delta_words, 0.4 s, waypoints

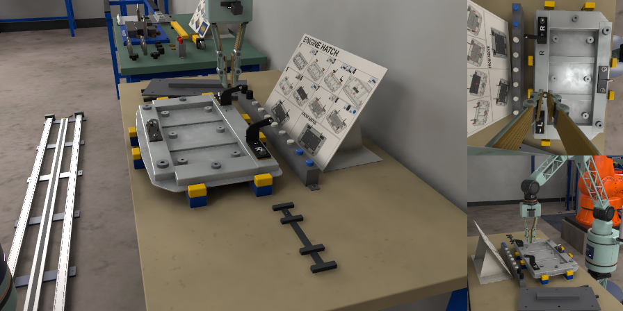R -14 373 1143, 0 100 -2, -99 0 -17, 12. Camera 558, 0 48 88, 100 0 0

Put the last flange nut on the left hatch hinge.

R left 24 down 14 away 125 tipaway 1 ccw 28 close 12
